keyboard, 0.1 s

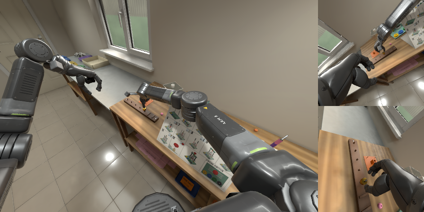R -115 541 606, 0 100 0, -17 0 99, 35, tips 15 22 125, 24 72 126, 6 72 125, -10 40 67, -21 39 60. L -322 300 441, 0 100 0, -64 0 -77, 27, tips 15 -26 125, 24 -68 125, 6 -68 125, -10 -40 66, -21 -39 59. Base. Head -15 42. Camera 638, 0 68 74, 100 0 0

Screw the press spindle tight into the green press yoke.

R> f4 x1 L> x1
